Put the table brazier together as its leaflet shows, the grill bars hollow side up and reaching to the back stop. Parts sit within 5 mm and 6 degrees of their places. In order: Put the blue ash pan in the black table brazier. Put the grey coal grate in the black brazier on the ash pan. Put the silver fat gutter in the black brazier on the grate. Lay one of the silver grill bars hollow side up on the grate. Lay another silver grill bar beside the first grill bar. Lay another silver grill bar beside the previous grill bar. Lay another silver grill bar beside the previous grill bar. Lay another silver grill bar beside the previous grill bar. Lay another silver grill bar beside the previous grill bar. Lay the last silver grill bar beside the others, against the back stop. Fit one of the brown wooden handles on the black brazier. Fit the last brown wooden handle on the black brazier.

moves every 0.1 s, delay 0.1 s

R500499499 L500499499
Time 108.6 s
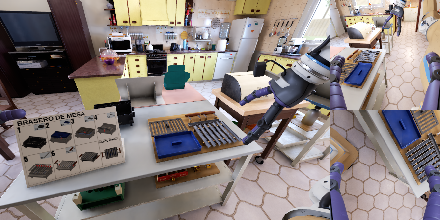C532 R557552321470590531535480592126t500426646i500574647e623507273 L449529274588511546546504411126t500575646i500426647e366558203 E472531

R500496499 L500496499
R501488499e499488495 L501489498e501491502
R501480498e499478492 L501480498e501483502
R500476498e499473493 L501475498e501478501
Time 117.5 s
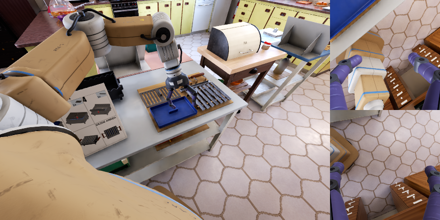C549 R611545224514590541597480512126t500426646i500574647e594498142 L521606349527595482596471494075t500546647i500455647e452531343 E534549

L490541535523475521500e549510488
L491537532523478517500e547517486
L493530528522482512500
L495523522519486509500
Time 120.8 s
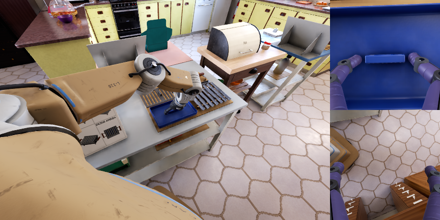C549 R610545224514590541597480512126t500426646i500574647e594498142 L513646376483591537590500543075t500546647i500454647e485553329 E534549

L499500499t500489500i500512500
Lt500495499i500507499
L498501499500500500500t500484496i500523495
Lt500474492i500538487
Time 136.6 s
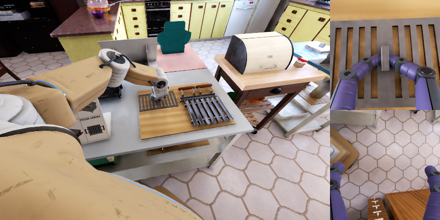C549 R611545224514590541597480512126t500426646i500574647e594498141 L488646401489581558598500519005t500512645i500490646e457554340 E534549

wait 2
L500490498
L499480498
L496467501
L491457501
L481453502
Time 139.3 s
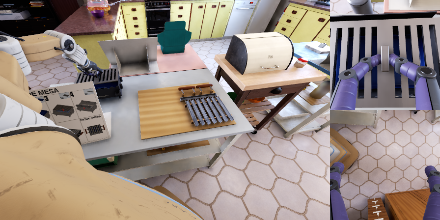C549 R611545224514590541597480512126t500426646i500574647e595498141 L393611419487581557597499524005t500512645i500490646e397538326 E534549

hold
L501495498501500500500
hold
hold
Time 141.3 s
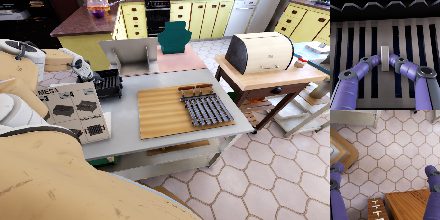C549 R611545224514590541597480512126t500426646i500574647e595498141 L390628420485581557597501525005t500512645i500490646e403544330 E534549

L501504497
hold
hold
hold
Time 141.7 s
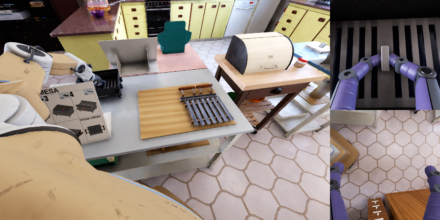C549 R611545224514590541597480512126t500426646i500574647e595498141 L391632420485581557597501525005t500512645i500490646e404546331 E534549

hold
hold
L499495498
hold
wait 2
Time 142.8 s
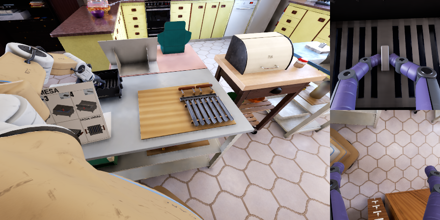C549 R611545224514590541597480512126t500426646i500574647e595498141 L390632420485581557597501525008t500513645i500488646e405547331 E534549

Lt500508500i500492500
Lt500505500
Li500496500
L500497498t500500501
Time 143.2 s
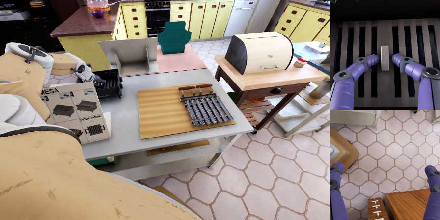C549 R611545224514590541597480512126t500426646i500574647e595498142 L390632420485581557597501525023t500520645i500481647e405547332 E534549

L501491498
L501483498
L501473498
L500467498
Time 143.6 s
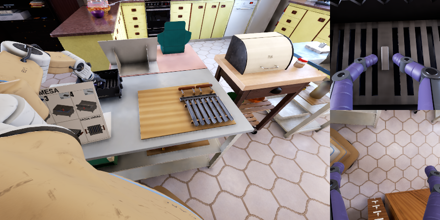C549 R611545224514590541597480512126t500426646i500574647e595498142 L390629420485581557597501525023t500520646i500480646e403545331 E534549

L501464499
L505465498
L517468495499501500500
L531475492498502500500t500494500i500505500
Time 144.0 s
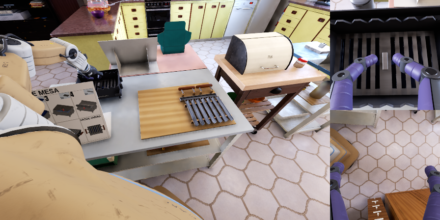C549 R611545224514590541597479512126t500426646i500574647e595498142 L391616420485580557597501525023t500520646i500480646e399539328 E534549

L543487489498503500500
L552496488497504500500t500494500i500505500
L555502487497504500500t500499500i500502500
L556503487497504500500t500493497i500509497
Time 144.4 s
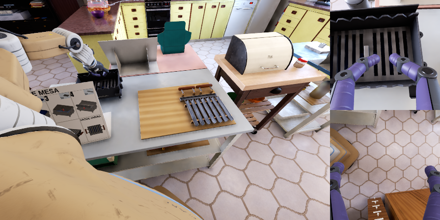C549 R611545224514590541597479512126t500426646i500574647e595498142 L407610416487582556598501521013t500514646i500485647e398536328 E534549

L556504486497504499500t500499500i500503500
L554504486497505499500t500494498i500507497
L554505486497505500500t500502501i500498501
L554507486497504500500
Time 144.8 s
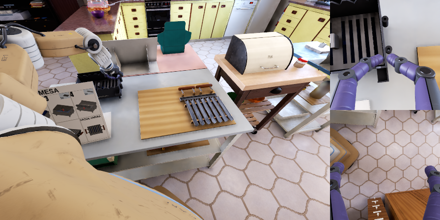C549 R611545224514590541597480512126t500426646i500574647e594498142 L429612411490584553599502515004t500511645i500490645e405535332 E534549

L554508487498504499500i500497502
L553510487498504499500
L553511486497505499500
L551511487497505499500
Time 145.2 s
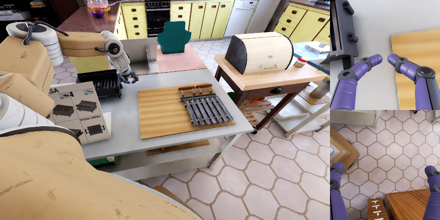C549 R611545224514590541597480512126t500426646i500574647e594498142 L454617405494586551600502508007t500512646i500488647e420536340 E534549

L553512486498505499500
L553512487498504500500
L552512487498504500500
L551513487498504499500
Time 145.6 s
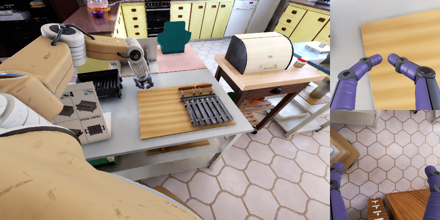C549 R611545224514590541597480512126t500426646i500574647e594498141 L474622401497587548600502503008t500512646i500488647e433538343 E534549

L552513487498505499500e544507501
L549514487498505499500e544507498
L545512489498504499500e542510495
L540511490499503499500
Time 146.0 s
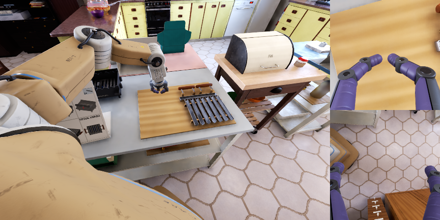C549 R611544224514590541597480512126t500426646i500574647e593497141 L495627395501589546600501496008t500512646i500488647e450540343 E534549

L530509492499502499500
L520506494500502500500
L510501497
L503499498
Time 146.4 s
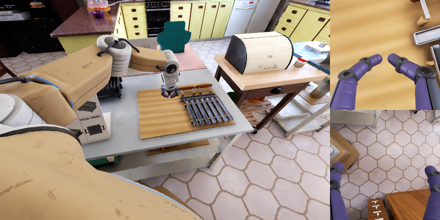C549 R610545224514590541597480512126t500426646i500574647e594498141 L508632392503590544600501493008t500512646i500488647e462545341 E534549

L499499499500500499500
hold
hold
hold
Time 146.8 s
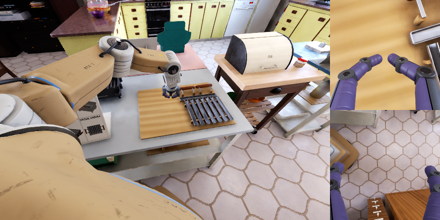C549 R611545224514590541597480512126t500426646i500574647e594498141 L509633392503590544600500492008t500512646i500488647e463545340 E534549

hold
L498499500
hold
L498500500
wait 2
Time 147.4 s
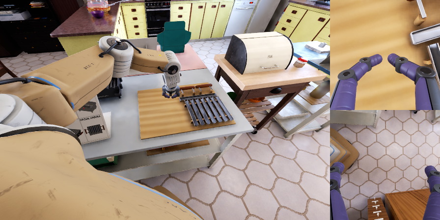C549 R611545224514590541597480512126t500426646i500574647e594498141 L509633392503590544600500492008t500512646i500488647e463545340 E534549

hold
B502497502
B508491508
B516481516
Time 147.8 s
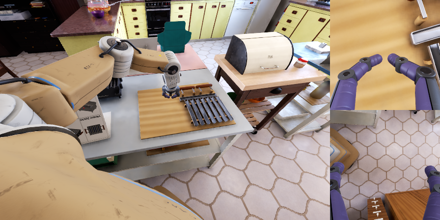C549 R611545224514590541597479512126t500426646i500574647e595498142 L510633393504590544600500492008t500512646i500488647e464546341 E534549

B525471523
B533463530
L502498499 B538457536
B542452540
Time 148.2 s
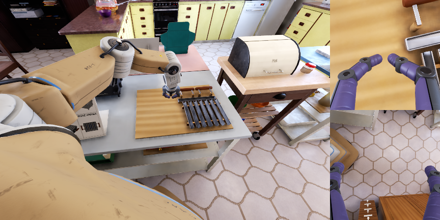C549 R611545224514590541597480512126t500426646i500574647e594498142 L510633393503590544600500492008t500512646i500488647e464546341 E534549

B543451540
B543452540
B542453539
B536458534
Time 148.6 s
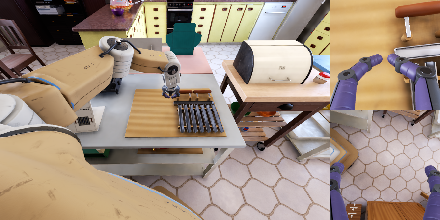C549 R611545224514590541597480512126t500426646i500574647e589498140 L509633392503590544600500492008t500512646i500488647e461546341 E534549

B529466528
B521476520
B513485512
hold
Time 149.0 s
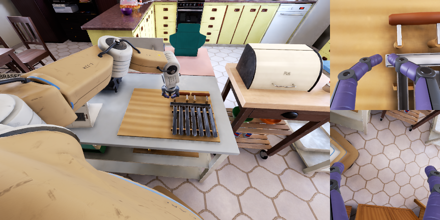C549 R610545224514590541597480512126t500426646i500574647e591498141 L508633392503590544600500492008t500512646i500488647e460545341 E534549

hold
hold
hold
hold
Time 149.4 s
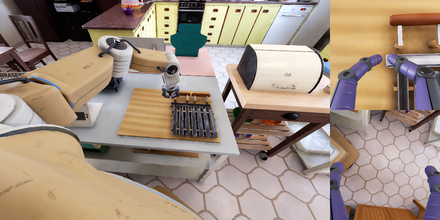C549 R610545224514590541597479512126t500426646i500574647e594498141 L509633392503590544600500492008t500512646i500488647e463545341 E534549

hold
hold
hold
hold
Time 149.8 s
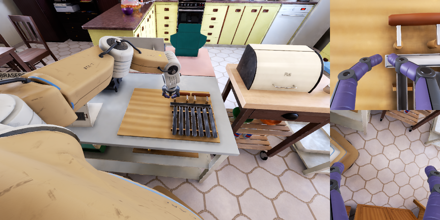C549 R610545224514590541597480512126t500426646i500574647e594498141 L509633392503590544600500492008t500512646i500488647e463545340 E534549

hold
L499506499500501500500
L499515498500502500500
L499524497500503500500
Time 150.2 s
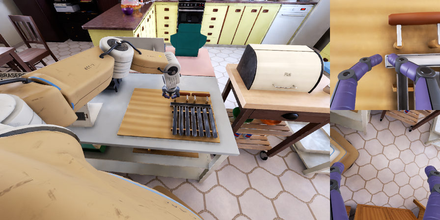C549 R611545224514590541597480512126t500426646i500574647e594498141 L509635392504590544600500492008t500512646i500488647e463546340 E534549

L499526497500504500500
L498524497
L499516498
L498510499
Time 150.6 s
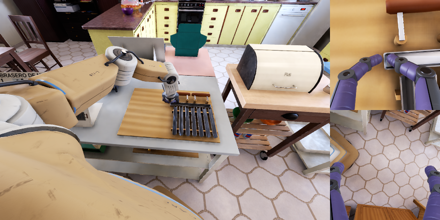C549 R611545224514590541597480512126t500426646i500574647e594498142 L510644392505590544599500488006t500511645i500488647e464552339 E534549

Lt500497501i500505500
L498501500t500497501
Lt500497501i500505500
Lt500496500i500500499
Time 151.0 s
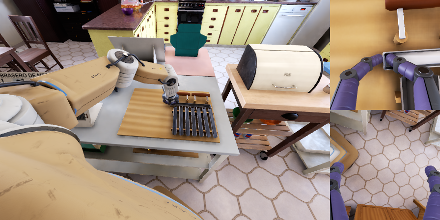C549 R611545224514590541597480512126t500426646i500574647e594498142 L510646392505590544599500488002t500509646i500490647e465554339 E534549

Lt500495498i500510496
Lt500486492i500525486
Lt500477486i500537476
Lt500476484i500538473
hold
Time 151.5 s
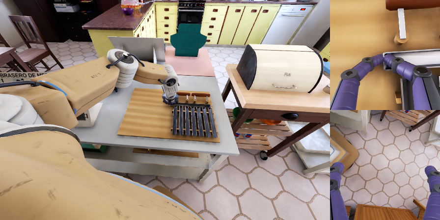C549 R611545224514590541597480512126t500426646i500574647e594498142 L509646392505590544599500488000t500505644i500493646e465554339 E534549

Lt500477486
Lt500477486
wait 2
L491500500
L485499501
L480499502
L477499502
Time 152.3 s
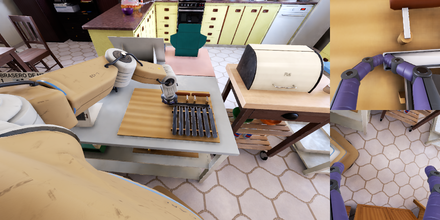C549 R611545224514590541597480512126t500426646i500574647e593498142 L507646392505590544599500488000t500505644i500493646e462553340 E534549

L472498503
L467498503
L463498504t500479488i500535477
L463499504t500485492i500527484
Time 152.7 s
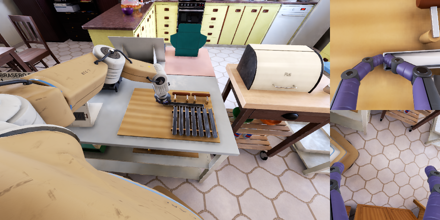C549 R611545224514590541597480512126t500426646i500574647e594498141 L497646393505590544599501488000t500505644i500493646e452552342 E534549

L462499504t500491495i500519490
L462499504t500489495i500520490
L462499504t500486493i500524487
L462499504t500483491i500527484
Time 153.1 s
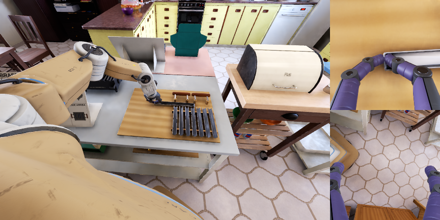C549 R611545224514590541597480512126t500426646i500574647e594498141 L482646395505590544599501488000t500507645i500493646e439550343 E534549

L463499504t500484492i500526485
L462499505t500488494i500520489
L463499504t500489495i500518491
L462499503t500490495
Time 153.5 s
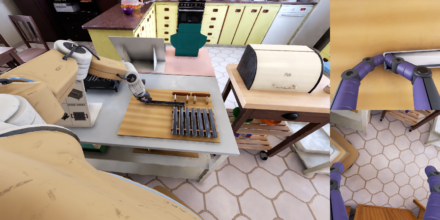C549 R611545224514590541597480512126t500426646i500574647e594498142 L465646397505590544599500488000t500507645i500493646e425548340 E534549

L463499500500499499500
L467499495500496500500t500487493i500522488
L477499485500492500500t500484491i500526485
L490499476500489500500t500481490i500529482
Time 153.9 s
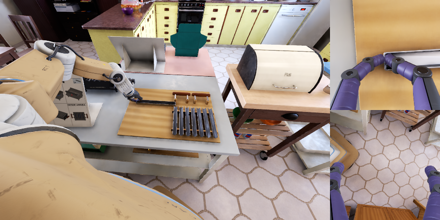C549 R611545224514590541597480512126t500426646i500574647e594498142 L452646397505590544599500490000t500507645i500493646e417547338 E534549

L500499472500488500500t500484492i500526485
L502499472500488500500t500482490i500529482
L503499471500487500500t500480488i500533479
L504499471500487500500t500477486i500536475
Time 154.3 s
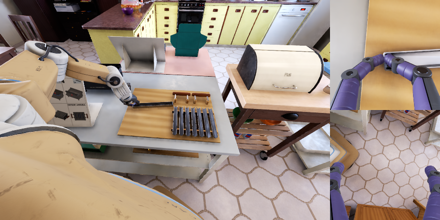C549 R611545224514590541597480512126t500426646i500574647e594498142 L450646387498590544600500506000t500506645i500493646e413547336 E534549

L506499472499488501500t500476485i500537474
L506499475499489501500
L506499478500490500500
L506499481500491500500e517500506
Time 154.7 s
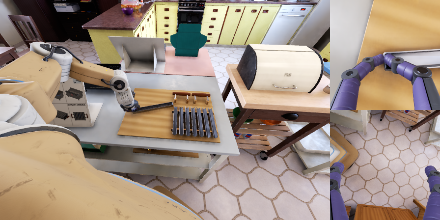C549 R611545224514590541597480512126t500426646i500574647e594498142 L452646375489590542597500525000t500506645i500493646e417549338 E534549

L505500483500492500500t500478487i500534477e516502505
L505500486500494500500t500482490i500529482e514502504
L502500491499496500500t500484491i500527483e508502502
Lt500482490i500529482
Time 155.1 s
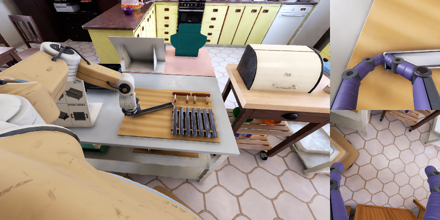C549 R611545224514590541597480512126t500426646i500574647e594498142 L454646369485590542594499535000t500506645i500493646e422549340 E534549

Lt500480488i500532479
Lt500477486i500535475
L499499499500500500500t500476485i500537473
Li500537474
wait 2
Lt500480488i500532478
Lt500491496i500515493
Lt500501500i500499500
Lt500503500i500497500
hold
